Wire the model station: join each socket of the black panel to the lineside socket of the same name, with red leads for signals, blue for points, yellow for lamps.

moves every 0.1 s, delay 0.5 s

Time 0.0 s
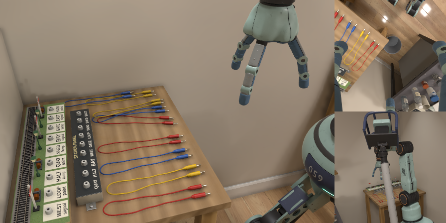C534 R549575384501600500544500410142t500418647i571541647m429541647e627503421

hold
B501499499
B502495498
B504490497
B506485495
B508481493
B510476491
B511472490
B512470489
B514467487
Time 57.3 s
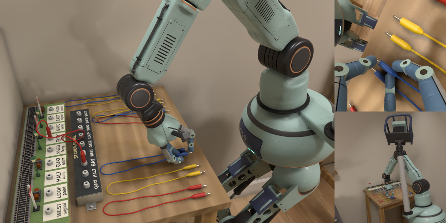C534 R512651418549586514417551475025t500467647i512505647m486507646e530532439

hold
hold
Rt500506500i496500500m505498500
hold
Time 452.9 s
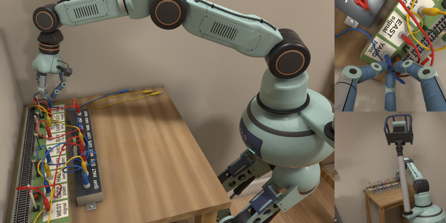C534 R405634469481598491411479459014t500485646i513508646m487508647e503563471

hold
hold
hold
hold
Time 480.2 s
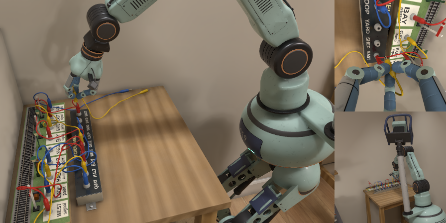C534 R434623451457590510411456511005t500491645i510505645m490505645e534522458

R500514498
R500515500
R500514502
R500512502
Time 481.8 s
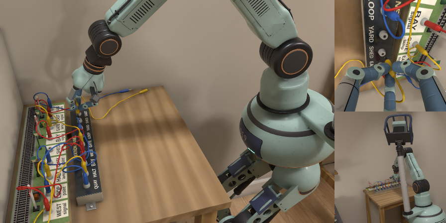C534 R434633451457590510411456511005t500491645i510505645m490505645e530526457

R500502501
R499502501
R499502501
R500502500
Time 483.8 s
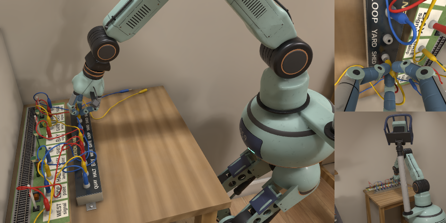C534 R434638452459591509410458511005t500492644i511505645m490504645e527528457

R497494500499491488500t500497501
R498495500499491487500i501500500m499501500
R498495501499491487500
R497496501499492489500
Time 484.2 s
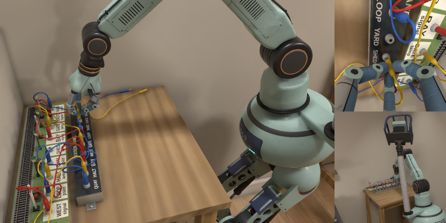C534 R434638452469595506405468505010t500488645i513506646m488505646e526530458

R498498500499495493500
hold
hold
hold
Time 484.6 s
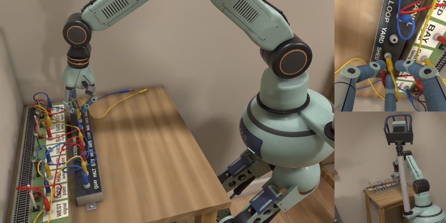C534 R433635452487599501401487492018t500483647i515509647m486509646e520535459

Rt500506500i496498500m504498500
hold
R500499500t500506500i496498500m504498500
Ri496497500m504497500
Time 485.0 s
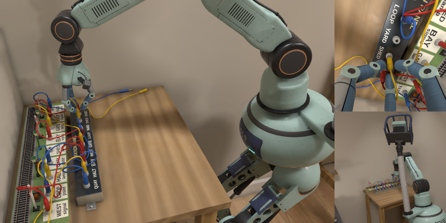C534 R433634452496600499401496486018t500483647i515508647m486509646e516540460

Rt500510495i488493493m511493493
Rt500501500i497499500m502498500
Rt500507496i492495495m508495495
Rt500504498i495498497m505497497
R500501500i495497497m505497497
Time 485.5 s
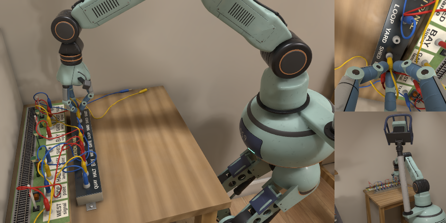C534 R433634452495600499401495486009t500489647i512507647m489507646e516540460

R500503500
R500506500
R501509500
R501511500
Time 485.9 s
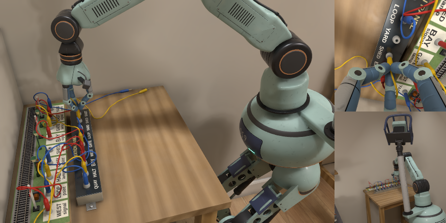C534 R433634452495600499401495486001t500492646i508504646m492504646e516540460

R500513500
R500513500
R500514500t500504499m505497498
R500517500t500505498i494496497m506496497
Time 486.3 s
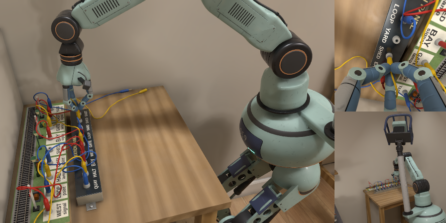C534 R433634452495600499401495486001t500493645i507504645m492504645e516540460

R499516500t500506498i492496496m508495496
Rt500508497i490495495m510494495
Rt500508496i488495494m511493494
Rt500509495i487494493m512493493
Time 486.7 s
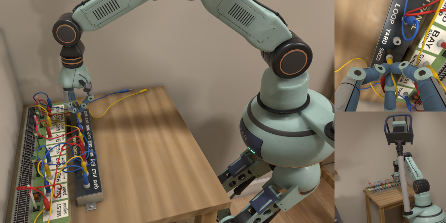C534 R433636452495600499401495486001t500493645i508504645m492505645e516540460

R499511500m513493493
R499506500t500505497i491496495m509495495
R500500500t500498500i498500499m502499499
R499493500t500493501i504503501m497502501
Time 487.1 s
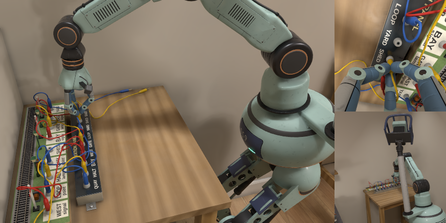C534 R433638452495600499401495486003t500492646i509504645m491505646e515541460

R499487500t500493501i504504501m496502501
R500489500t500494501i504504501m495503501
Rt500498501i502502501m497502501
Rm499501500
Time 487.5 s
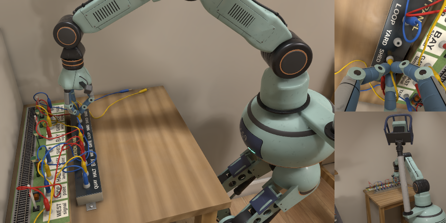C534 R433637452495600499401495486003t500492645i509504645m491505646e515541460

hold
Rt500489500i501501500m499501500
Rt500482500
hold
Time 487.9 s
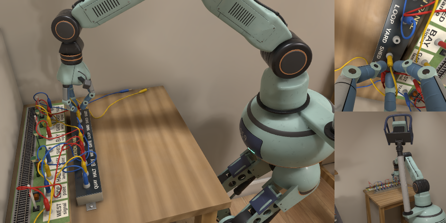C534 R433634452495600499401495486013t500485646i513507646m487507646e516540460

Ri501500500
hold
Rt500499500
hold
hold
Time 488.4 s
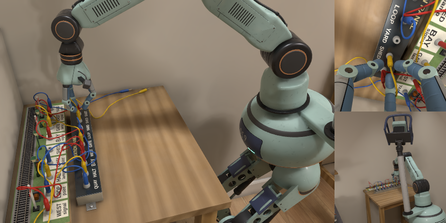C534 R433634452495600499401495486022t500476647i514508647m486508647e516540460

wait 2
R498485500
R499470502
R507466511500498500500
R517471522501496499500
R524484530502494498500
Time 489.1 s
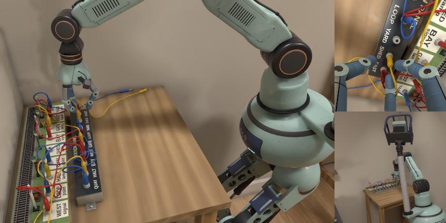C534 R433634452495600499401495486029t500466647i515508647m485509647e516540460

R530497535502492498500
R531506536503491498500
R531511537503491498500
R530515536503492498500
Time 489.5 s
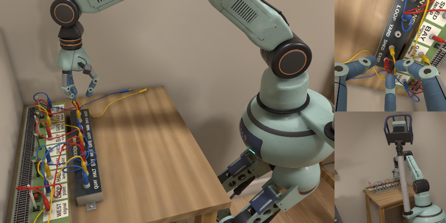C534 R435622455495600499401495484029t500466647i515508647m485509647e519536461

R530517536503492497500
R529517535503491498500
R529519536503491498500
R529519535503492498500
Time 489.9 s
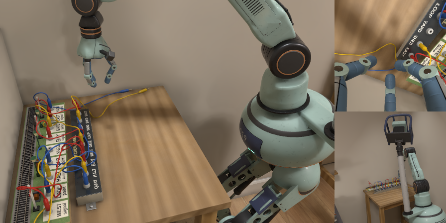C534 R448621471498600502404498472029t500466647i515508647m485509647e528526466

R529519535503492498500
R527517533503492499500
R525516531503492499500
R521514525503494499500
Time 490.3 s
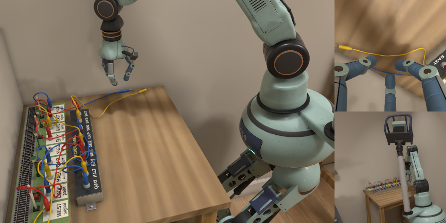C534 R461629487499600506409502459029t500466647i515508647m485509647e534522470

R516511519503495499500
R509506511
hold
hold
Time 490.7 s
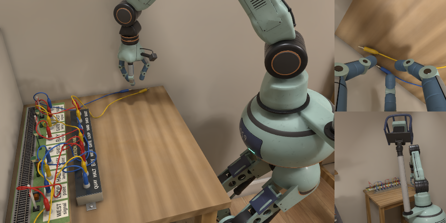C534 R473637502500600509414505448029t500466647i515508647m485509647e536520475

hold
Ri497498500m503498500
hold
hold
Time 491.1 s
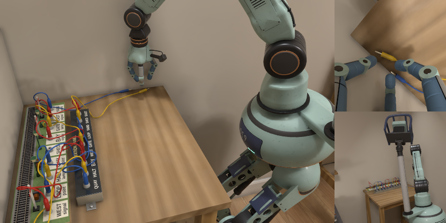C534 R478641509500599512418507443029t500466647i515508647m485509647e537520477

hold
hold
hold
hold
hold
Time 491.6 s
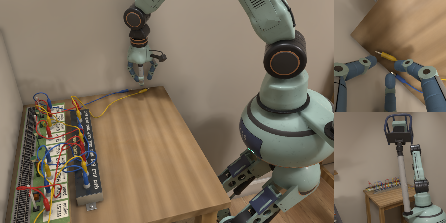C534 R478641509501599512418507444028t500466647i514508647m486508647e537520477

hold
R501505502502497495500
R502510505503495490500
R501513506504494489500
R502513505505494490500
R503512505504496493500
R503512505
R503512504500500499500
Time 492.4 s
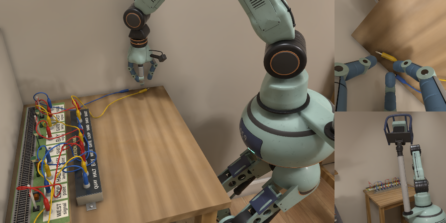C534 R479641509503599513419510442025t500466647i512507647m488507647e536521478

R501510502
R500508501
R501506500
R503503497
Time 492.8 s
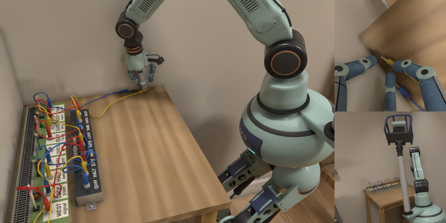C534 R480646512515597520426524437025t500466647i512507647m488507647e529526478

R504501492
R505500488i500501500
R506500486m501501500
R508500485
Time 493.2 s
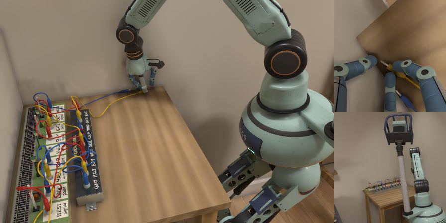C534 R481651513517596520427526437025t500466647i512507647m488507647e527528480

R508500484m502501499
R507500485m502501499
R506500485
R506500488i500500501
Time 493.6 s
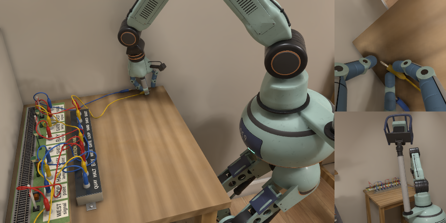C534 R482652510517596520427526437024t500466647i512506647m488506647e527528478

R505500491m501500500
R503497494m500499500
R500493498i499499500
R497488499498503502500i499499499
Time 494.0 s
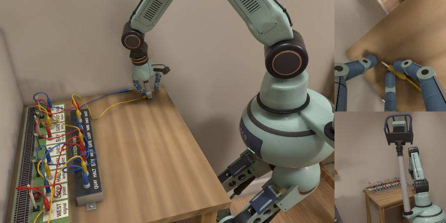C534 R486652504517596521427526437024t500466647i512507647m489507646e529526475

R495484499496507504500i500500499
R495484499494509506500
R495486499492511507500
R496486499491512508500
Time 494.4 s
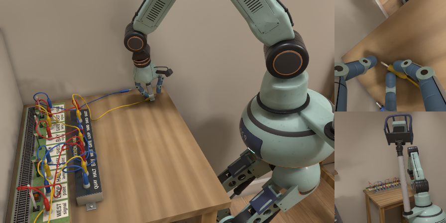C534 R488651499517596520427526437025t500466647i512507647m489507646e531524473

R496487499492511508500
R497492499495507505500
R499497500
hold
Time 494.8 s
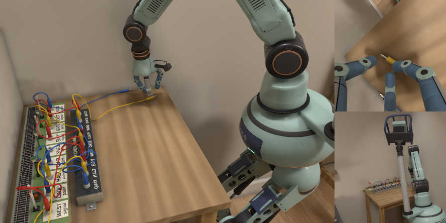C534 R486645499513598514420519443024t500466647i512506646m489507646e535521474

hold
hold
hold
R501501500
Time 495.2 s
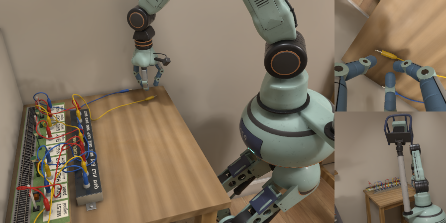C534 R484640498504600502411505454024t500466647i512507646m489507646e540517475

hold
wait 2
Ri503502500m496502500
hold
hold
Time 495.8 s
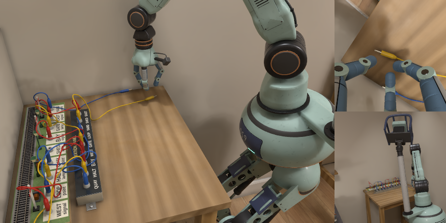C534 R484640498504600501411504455024t500466647i512507646m489507646e540517475

hold
hold
hold
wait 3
R501509499500495500500
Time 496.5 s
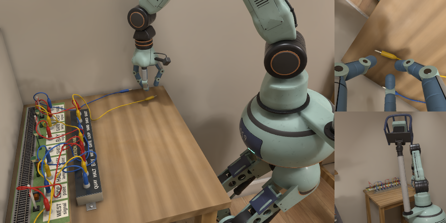C534 R484640498504600501411504455029t500466647i515509647m485509646e540517475

R502518499500489500500
R502520499500488500500
R502517500500491500500
R502514500500495500500
R501511500
R500508500
R500506500
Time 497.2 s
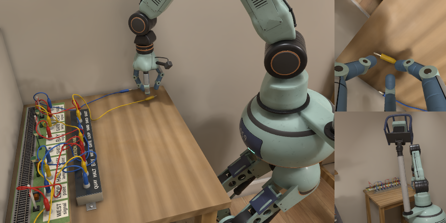C534 R485644498504600502415504447029t500466647i515509647m485509646e538519476

R500504500
R500503500
hold
Rt500500499
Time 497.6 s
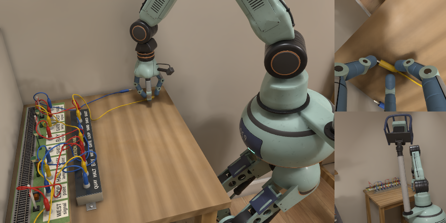C534 R485651498504600502420504440029t500466647i515509647m485509646e535521477

hold
hold
R500502500m501500500
hold
R500502500
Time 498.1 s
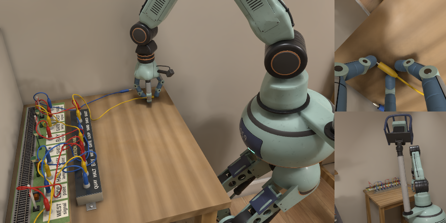C534 R485652498504600502420504440030t500466647i515508646m485509646e534522477

hold
Rt500499500
hold
Ri499500500
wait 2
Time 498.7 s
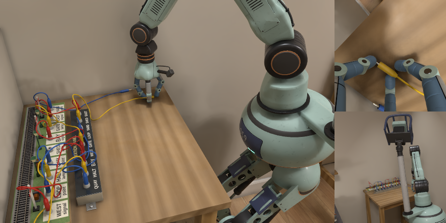C534 R485653498504600502420504440029t500466646i515508646m485508646e534522477

R500502500
Ri500500501
Rm500500501
hold
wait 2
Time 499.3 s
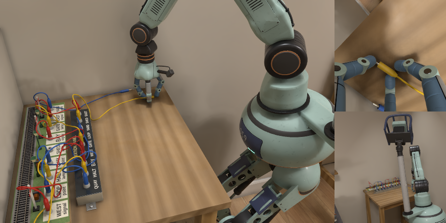C534 R485653497503600502420504440029t500465646i514508646m486508646e534522477

hold
hold
hold
hold
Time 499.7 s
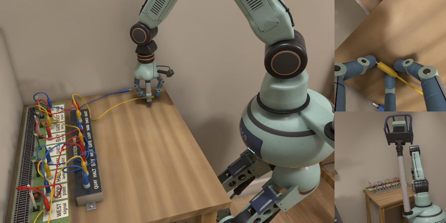C534 R485653497503600502420504440029t500465646i514508646m486508646e534522477

Ri499500500
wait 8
R500501499505500493500
R499501498510500486500
R498501498512500483500
R498501499512500484500
R499501499512500484500
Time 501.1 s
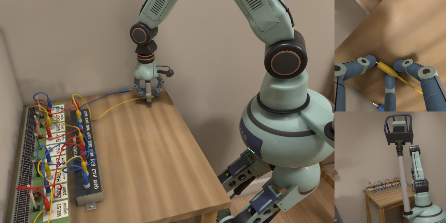C534 R485653497503600502420504440028t500465646i513507646m486508646e534522477

R499501499512500484500
R499502499512500483500
R498502499511500484500
R498502499512500484500
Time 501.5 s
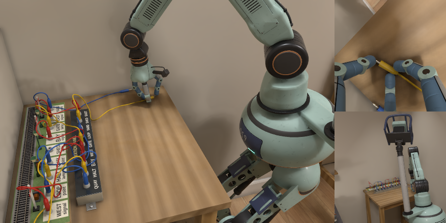C534 R485652497519597513422523442028t500465646i513507646m486508646e529526474

R499502499512500485500
R500501499507500490500m500501500
hold
Rm500501500
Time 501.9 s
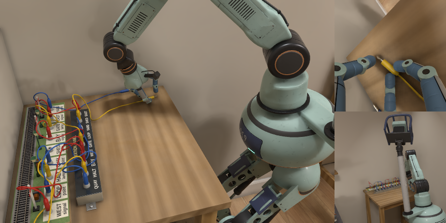C534 R485652497541586530431551448027t500465646i513507646m487507646e519535471

R500500500501500500500
hold
hold
hold
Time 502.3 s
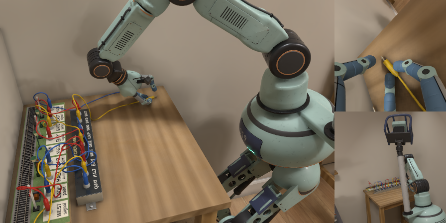C534 R485652497556571542443570457027t500465646i513507646m486507646e511546468

hold
hold
Rt500501501i501501500m499501500
hold
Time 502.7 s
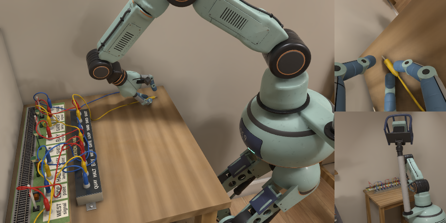C534 R485652497557571542443571457027t500465646i513507646m487507646e511546467

hold
Ri501501500
Ri502501501m499501501
hold
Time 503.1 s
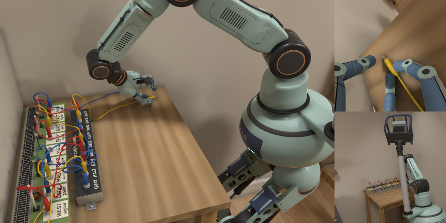C534 R485652497557571542443571458027t500465646i513507646m487507646e511546467

hold
Ri501502501m498502501
Rm499502501
Ri501502500m499502500
R500501500i500502500
hold
R500500500499500501500i501502501
R501495501496500505500i502503501m498503501
R501489501492500510500i502504501m498503502
R501486501491500513500i501501501m499501501
R502485501490500514500i500499500m500499500
R501486501490500513500m501498499
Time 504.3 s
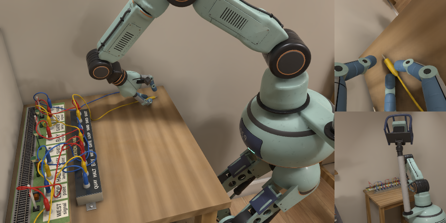C534 R485652497557571542443571458028t500466647i514508646m486508646e511546467

R501486502491500513500i499498499
R501487502491500513500
R502488502490500513500
R502491501490500512500
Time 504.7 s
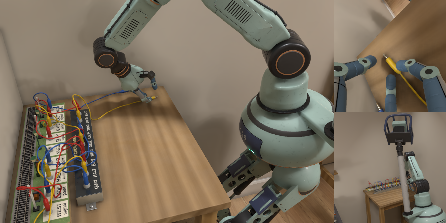C534 R485649497549579536437561452032t500466647i516511647m484511647e518537469

R501495501490500513500
R501498501490500513500
R502500501491500512500
R501500501495500507500
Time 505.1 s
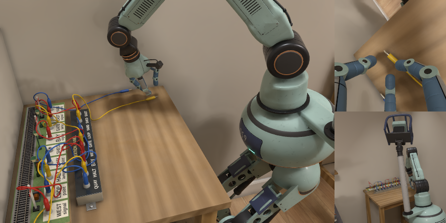C534 R485643497529593522425536444030t500466647i515509647m485509647e529525472

hold
hold
hold
R502509500500504500500
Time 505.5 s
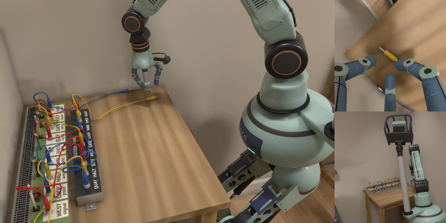C534 R485640497510599507421512440030t500466647i515509646m485509647e539518474

R503518500500508500500
R502520500500507500500
R501518500500505500500
R501514500500503500500
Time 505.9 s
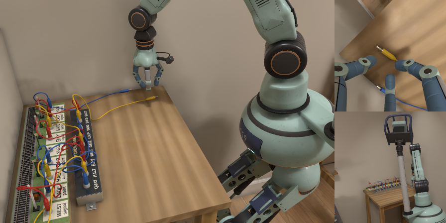C534 R485640497504600502420504440030t500466647i515509646m485509647e541517475

R501511500
R501508500
R500505500
R499504500
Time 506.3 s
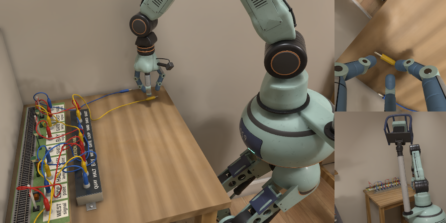C534 R486645497504600502416505446030t500466647i515509646m485509647e537519476

R500503500
R500502500
hold
Rt500501499
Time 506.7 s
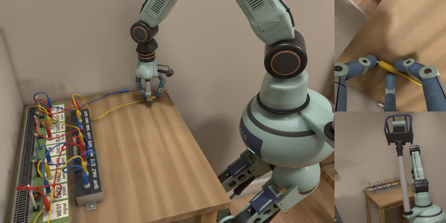C534 R486652497504600502414505449030t500466647i515509646m485509647e534522477

hold
Rt500502499i499500500m501499500
Rt500502500
Rt500501501m501500500
